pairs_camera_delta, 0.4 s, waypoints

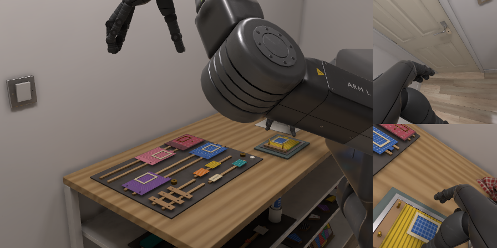R 386 26 1595, -10 97 23, -76 -23 61, 96, tips 15 -12 123, 23 104 125, 6 106 126, -10 40 66, -21 39 59. L -70 -143 710, 0 94 35, 100 3 -8, 96, tips 15 12 123, 21 -106 124, 4 -106 125, -13 -107 122, -28 -104 102. Base. Camera 646, 0 -94 -35

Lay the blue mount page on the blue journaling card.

R: position x=-147 y=+7 z=-39 rotation rx=+4.2 ry=+0.7 rz=-1.8 thumb thumb_x=+0 thumb_y=+0 thumb_z=+1 index index_x=+0 index_y=+2 index_z=+0 middle middle_x=+0 middle_y=+0 middle_z=+0 ring ring_x=+0 ring_y=+0 ring_z=+0 little little_x=+0 little_y=+0 little_z=+0 | L: position x=-1 y=+0 z=+0 | base forward=+0 left=+0 turn_left=+0.0
